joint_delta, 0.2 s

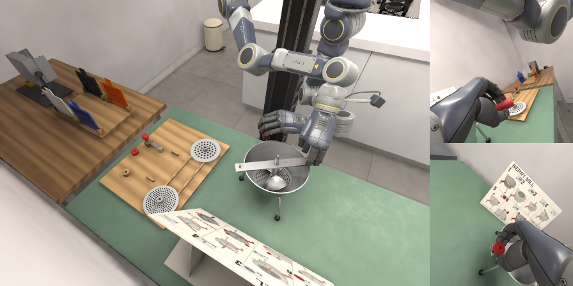R joints -52 74 -39 36 5 -85 62, 443 326 172, 0 0 -100, 98 17 0, 22, tips 15 28 124, 24 65 126, 6 65 125, -10 40 58, -21 40 53. L joints 78 -3 -45 108 84 -96 -59, 388 136 144, 23 -71 -66, -51 49 -70, 18, tips 16 -31 124, 21 -63 125, 4 -63 125, -13 -62 122, -28 -61 109. Torso joints 654. Base. Camera 916 357 710, -49 -43 -76, -60 80 -5

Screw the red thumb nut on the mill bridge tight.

R489510502476492493528485t501512497i499492498m500494498r499501499l500501499 L500499500500498501501485t499489497i499507498m501504499r501503499l500502500 B500500500
